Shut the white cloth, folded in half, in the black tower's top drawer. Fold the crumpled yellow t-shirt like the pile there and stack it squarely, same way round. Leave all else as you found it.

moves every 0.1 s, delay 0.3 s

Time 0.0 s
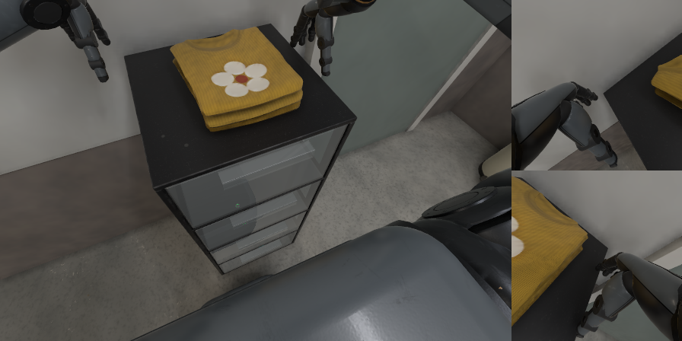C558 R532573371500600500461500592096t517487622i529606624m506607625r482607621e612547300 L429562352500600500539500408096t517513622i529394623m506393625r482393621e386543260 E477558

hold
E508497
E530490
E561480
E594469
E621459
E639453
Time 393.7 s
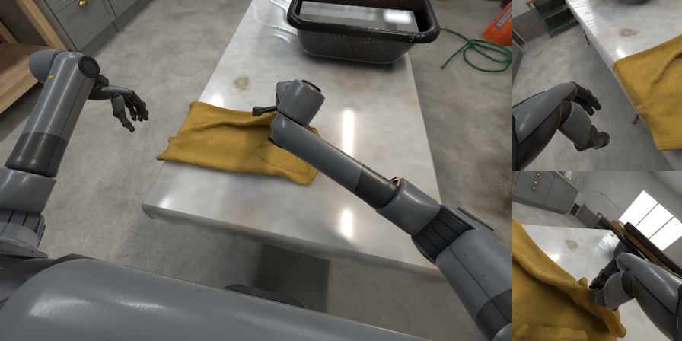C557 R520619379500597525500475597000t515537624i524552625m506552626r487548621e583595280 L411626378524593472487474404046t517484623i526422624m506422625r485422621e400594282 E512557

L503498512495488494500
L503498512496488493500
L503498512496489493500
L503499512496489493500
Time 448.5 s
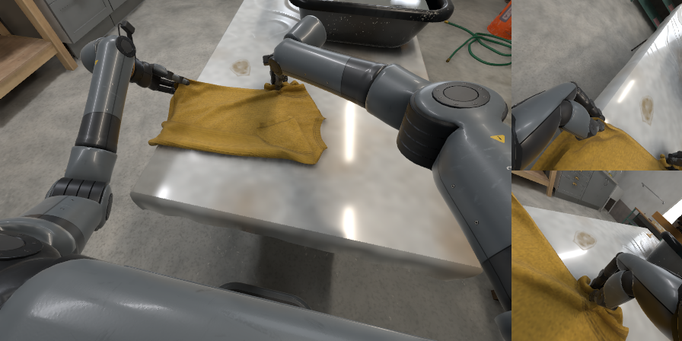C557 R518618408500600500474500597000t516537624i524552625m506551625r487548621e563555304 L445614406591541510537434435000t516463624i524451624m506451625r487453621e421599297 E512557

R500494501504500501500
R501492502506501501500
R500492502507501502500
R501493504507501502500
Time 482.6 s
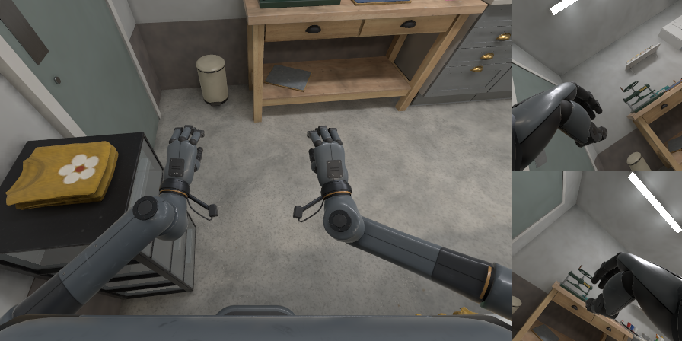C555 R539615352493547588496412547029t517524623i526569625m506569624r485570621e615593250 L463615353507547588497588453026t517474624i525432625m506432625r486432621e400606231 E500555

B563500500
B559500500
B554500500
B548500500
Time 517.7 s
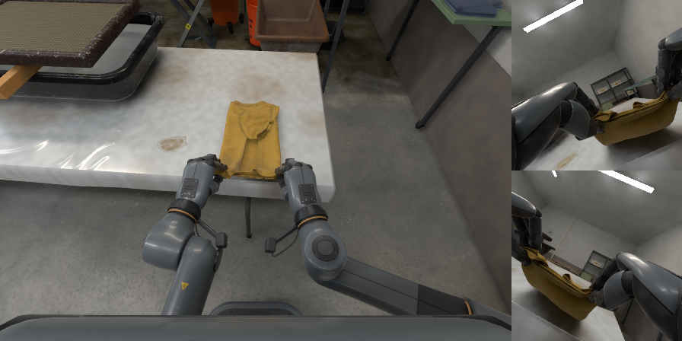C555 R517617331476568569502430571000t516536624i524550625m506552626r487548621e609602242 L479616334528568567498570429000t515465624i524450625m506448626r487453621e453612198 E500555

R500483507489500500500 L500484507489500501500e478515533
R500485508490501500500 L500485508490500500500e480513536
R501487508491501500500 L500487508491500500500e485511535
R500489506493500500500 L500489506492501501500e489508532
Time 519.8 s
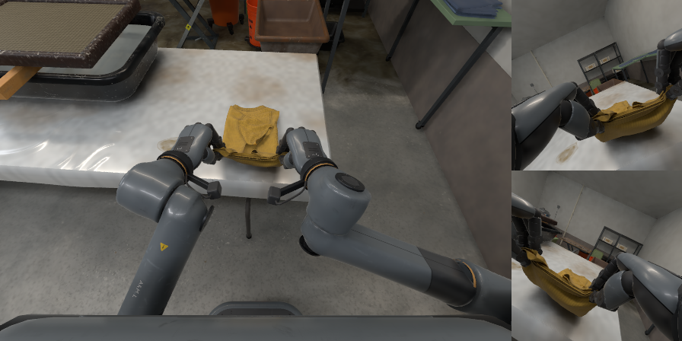C555 R517605336475585547503452588000t515536624i524550625m506552626r487548621e607601256 L479604339528585545498547412000t515465624i524450625m506448626r487453621e438621226 E500555

B528500499
B512500499
hold
hold
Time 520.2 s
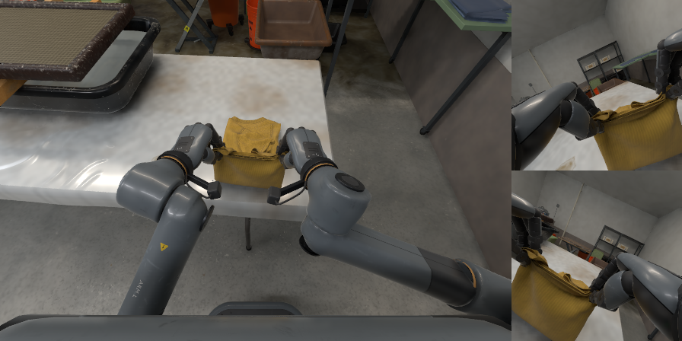C555 R517606335475585546503453588000t515536624i524550625m506552626r487548621e607601254 L479605338528585544498546411000t515465624i524450625m506448626r487453621e438621224 E500555

hold
hold
hold
hold
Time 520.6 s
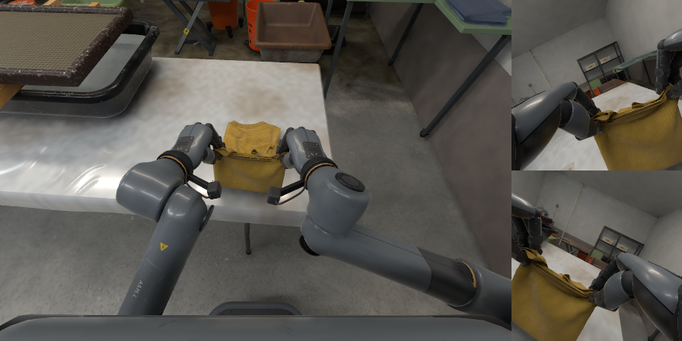C555 R517605336475585546503453588000t515536624i524550625m506552626r487548621e607601256 L479604339528585545498547412000t515465624i524450625m506448626r487453621e438621225 E500555

hold
hold
hold
hold
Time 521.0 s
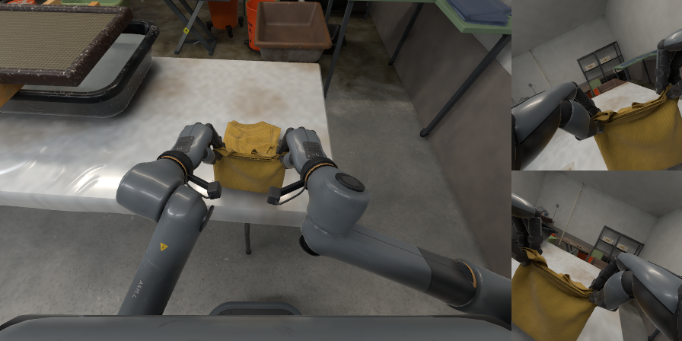C555 R517605336475585546503453588000t515536624i524550625m506552626r487548621e607601255 L479604339528585545498547412000t515465624i524450625m506448626r487453621e438621225 E500555

hold
R499499504499500500500 L500500503499500500500e496501508
R499499508497500500500 L499500508497500500500e491501518
R499500513495500500500 L498500513495500500500e487501527
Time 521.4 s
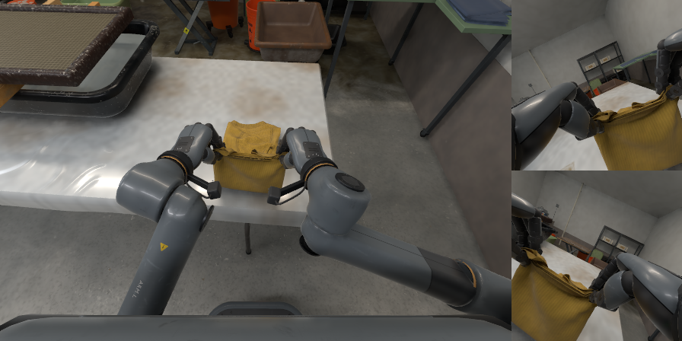C555 R517605336475585546503453588000t515536624i524550625m506552626r487548621e607601255 L479605339528585545498547412000t515465624i524450625m506448626r487453621e438621225 E500555

R498500517494500500500 L498500517494500501500e491500531
R498500520493500500500 L497500520493500501500
R498499521492500501500 L498499522492500500500
R498500522491500501500 L498499522492500500500
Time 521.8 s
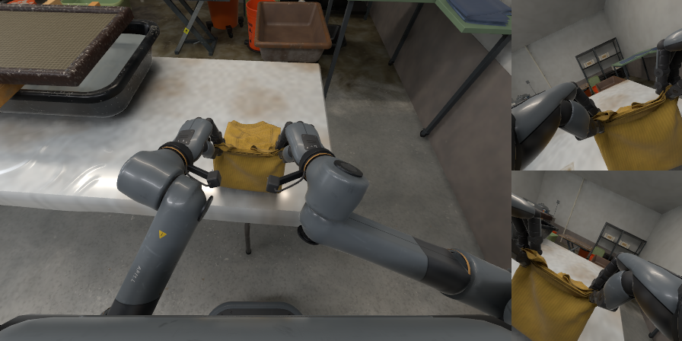C555 R516605341475588541503459591000t515536624i524550625m506552626r487548621e605601261 L479605343527588539498541409000t515465624i524450625m506448626r487453621e434622235 E500555

R498499522491500500500 L498499522492500501500e496495537
R499499522492500500500 L499500521491500501500e493493537
R499500521492500500500 L499500521492500501500e492491535
R500500521492500500500 L500500521493500501500e496490532
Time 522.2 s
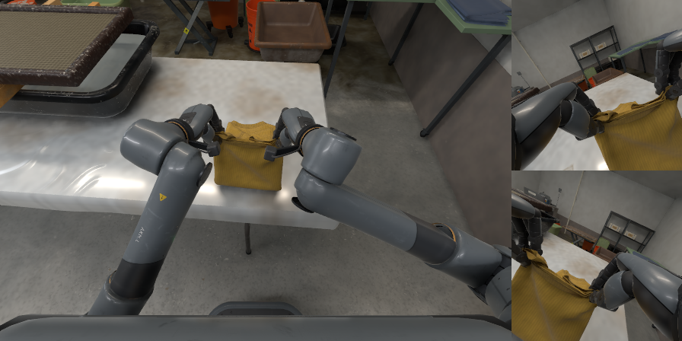C555 R515605350475592529503471596000t515536624i524549625m506552626r487548621e601599270 L478605353527592528498530405000t515465624i524450625m506448626r487453621e434621250 E500555

R501501521493499501500 L500501521493500500500
R501504521494500501500 L500503521493500500500
R501506520494500500500 L501506521493500501500
R501508520493500500500 L500508521494500501500
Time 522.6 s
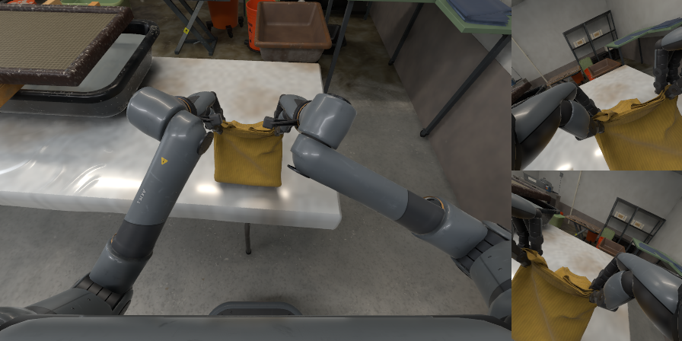C555 R515606359474595518502482598000t515536624i524549625m506552626r487548621e598597278 L477605362527595517498518402000t514465624i524450625m506448626r487453621e433617264 E500555

R501510521493500500500 L500510520494500500500
R500511520494500500500 L501511519494500500500
R500511519494500500500 L501511519494500500500
R501511518494500501500e493493512 L500511518493500500500
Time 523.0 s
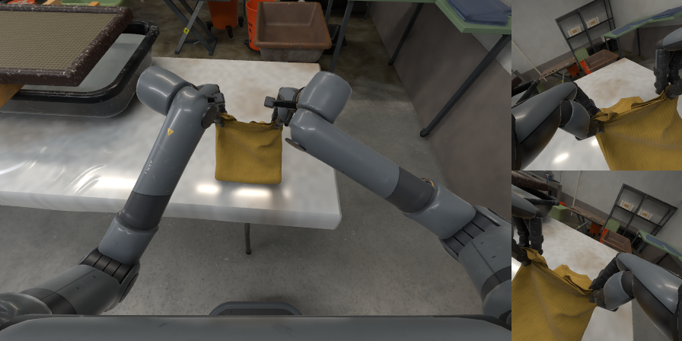C555 R515610368474596507502493600000t515536624i524549625m506552626r487548621e594595284 L478609371526596507497508400000t514465624i524450625m506448626r487453621e435613274 E500555

R501512518494500501500 L500512518493500500500
R501513518493500500500 L501512518494500501500
R500513517493500500500 L501513517494500501500
R501513516494500500500 L500514517494500500500
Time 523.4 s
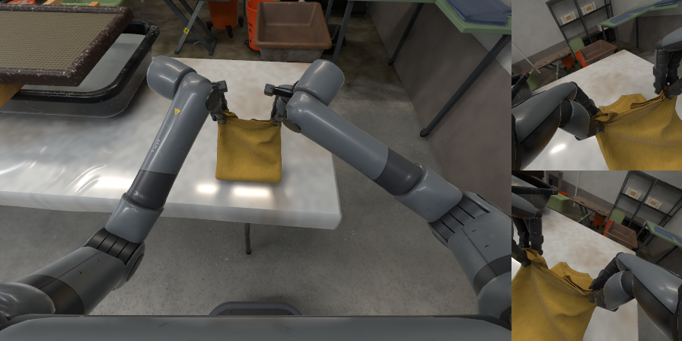C555 R515615376474596498502502600000t515536624i524549625m506552626r487548621e590592290 L478614378526596496497497400000t514465624i524450625m506448626r487453621e437609281 E500555

R501514516494500500500 L500514516494500500500
R500515516493500500500 L500515515494500500500
R500516515493501500500 L500516515493500500500e501486516
R500516515494501500500 L500516515493499501500e500484517
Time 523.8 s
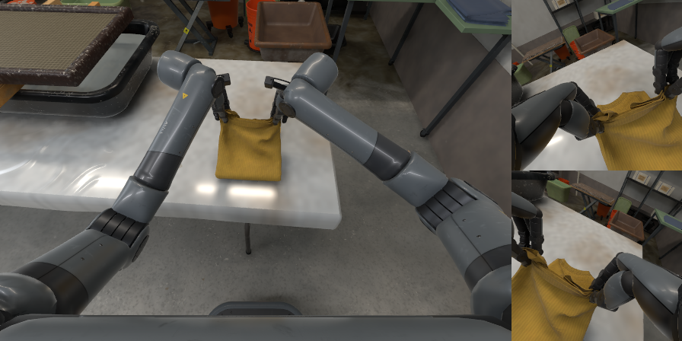C555 R516621383474596488502513599000t515536624i524549625m506552626r487548621e585590295 L478620386526596487497487401000t514465624i524450625m506448626r487453621e439604288 E500555

R500516515494500501500 L499515515494499501500e500482516
R501516514494500501500 L500516515494500500500e504482516
R501516513494500500500 L500516514494500500500
R500516512494500500500 L500515512494500501500
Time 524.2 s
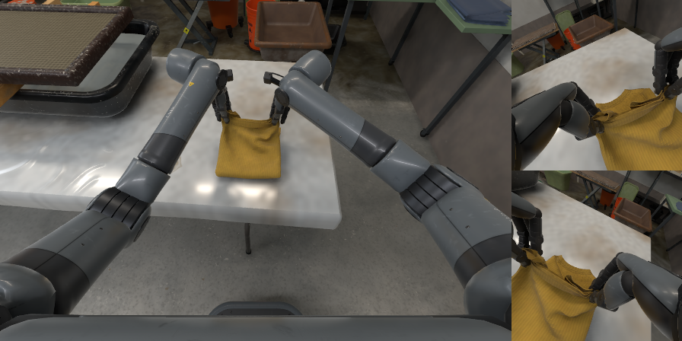C555 R516628389473594478502523597000t515536624i524549625m506552626r487548621e578587300 L478627392525594477498477403000t514465624i524450625m506448626r487453621e440597295 E500555

R500513510495500500500 L500512510495500501500
R500510507496500500500 L500510508497500500500
R500507505 L500507506498500500500
R500504503499500500500 L500504503
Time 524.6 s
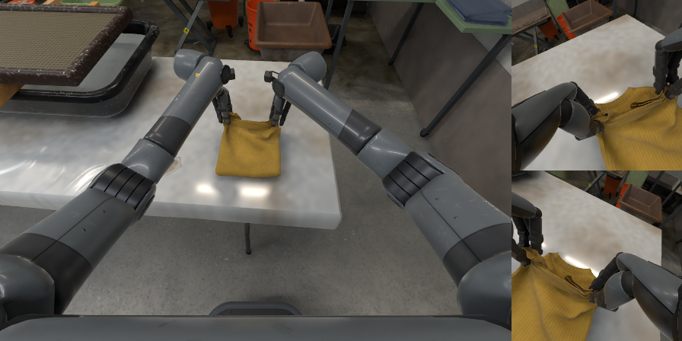C555 R516635394473591469502532595000t515536624i524549625m506553626r487548621e570584304 L478634397525591468497467405000t514465624i524450625m506448626r487453621e444589302 E500555

hold
hold
hold
hold
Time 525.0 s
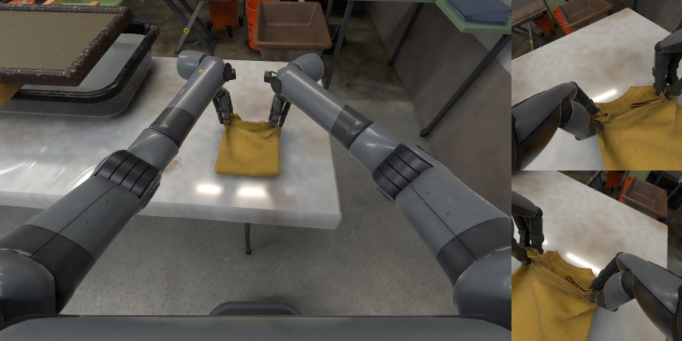C555 R516637396473590467502535594000t515536624i524549625m506553626r487548621e567582306 L478636399525591466497466406000t514465624i524450625m506448626r487453621e446586304 E500555

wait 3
R501500501 L500500501
R501500503501500499500 L500500502
R501501505 L501501504501499500500
R501502506501500500500 L501501505502499500500
R501502506502500500500 L501502506502500500500
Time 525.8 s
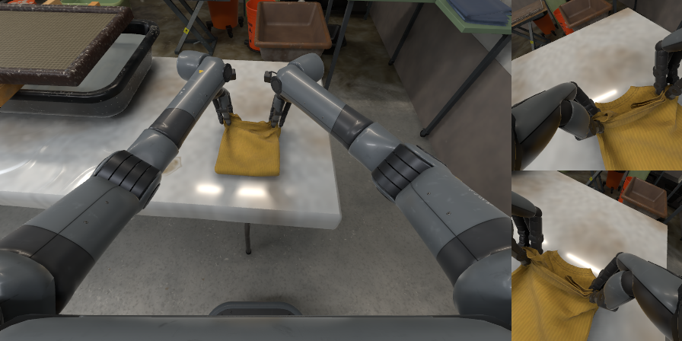C555 R516637396473591467502534594000t515536624i524549625m506553626r487548621e566582306 L478636399525591466497466406000t514465624i524450625m506448626r487453621e447585304 E500555

R502503506502501500500 L501503506502500500500
R501504506503501500500 L501504505502500500500
R500505505503500499500 L500505505502500500500
R500506504 L499505504502500500500
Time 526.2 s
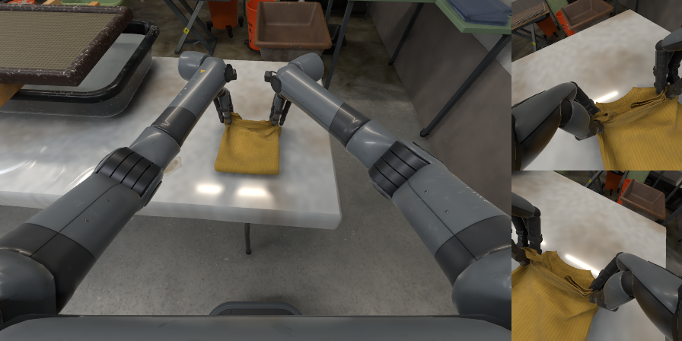C555 R517638399474592470502532595000t515536624i524549625m506553626r487548621e565581306 L479637401525592469498468405000t514465624i524450625m506448626r487453621e448584305 E500555

R500505503502500500500 L500504503502500500500
R500504502 L500504503502500500500
R501503501501500500500 L500503502
R500502500501500500500
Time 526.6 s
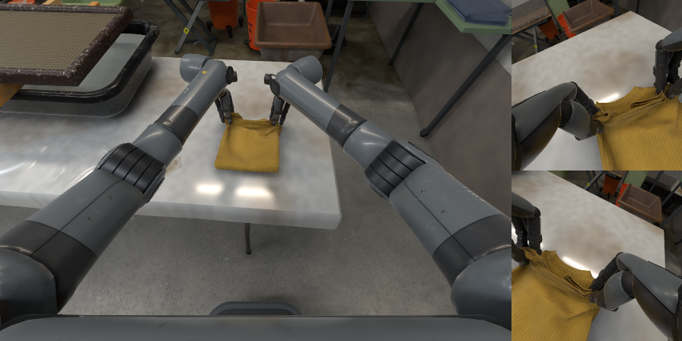C555 R517640401474593473503529596000t515536624i524549625m506553626r487548621e563581306 L479639403525592471498471404000t514465624i524450625m506448626r487453621e449583306 E500555

L500501500
R500500500
hold
hold
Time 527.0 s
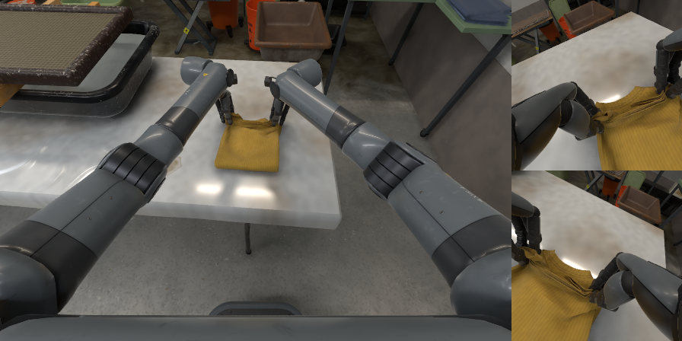C555 R517641402474593474503527596000t515536624i524549625m506553626r487548621e563582306 L479640404525593473498472404000t514465624i524450625m506448626r487453621e449583306 E500555

Rt507539480i498477488m500485492 L500500500501500500500t508458479i498523488
R500500501t505528488i499487494m500493495r499506500 L500500501t506470487i499513494m500507495r499494501
R500500502501500500500t503504497i501508501m500508498r499513501 L500499501501500500500t504494496i501494499m500491499r499487501
R500499502502500500500t502488500i502520501m500517499r498521500 L501499502501500500500t503511499i502480500m500485499r498478500
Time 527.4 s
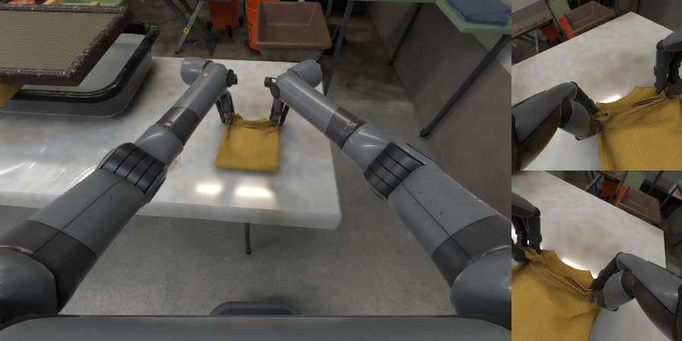C555 R517641402474593475503527596000t515536624i524549625m506553626r487548621e563582306 L479640404525593473498473404000t514465624i524450625m506448626r487453621e449583305 E500555

R500499502502500500500t502483500i502521499m500515499r499516500 L500499502502500500500t503515500i502479500m500486499r499483500
R500499502502500500500t501481501i502519498m500514500r499508499 L500499503t502518501i502481499m500486499r499492499
R500499502502500500500t500492501i501508499m500506500r499506499 L500499503502500500500t500509500i501492499m500493499r499494499
R500500502502500500500i500502500 L501499503503500499500t499502500i500499500
